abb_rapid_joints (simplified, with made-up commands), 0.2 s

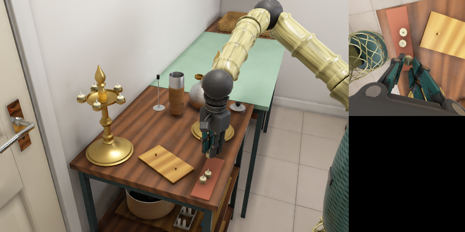R joints 120 30 74 121 113 78 23, 560 11 90, 0 0 -100, 88 -48 0, 21. Torso joints 397. Camera 411 822 727, 27 -80 -53, -95 -33 0
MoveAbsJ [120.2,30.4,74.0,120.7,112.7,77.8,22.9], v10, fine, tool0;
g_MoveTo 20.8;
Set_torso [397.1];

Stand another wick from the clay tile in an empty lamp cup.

MoveAbsJ [121.5,32.4,74.9,116.6,115.3,81.4,16.4], v300, fine, tool0;
g_MoveTo 19.5;
